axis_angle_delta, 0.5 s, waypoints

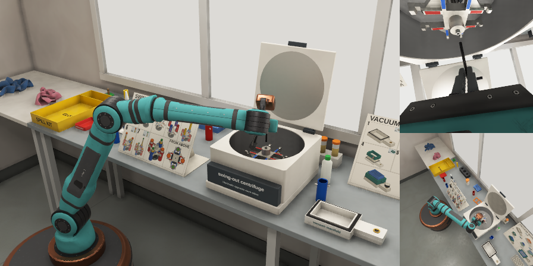R 670 -613 1076, 78 42 -47, -47 88 1, 6. Base. Camera -511 -1527 1773, 60 67 -44, 73 -68 -3

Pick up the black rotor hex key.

position: 0.1 0.0 -0.5; rotation: 0.07 -0.46 -0.88 0.7; gripper: 0.0
base: 0.0 0.0 0.0
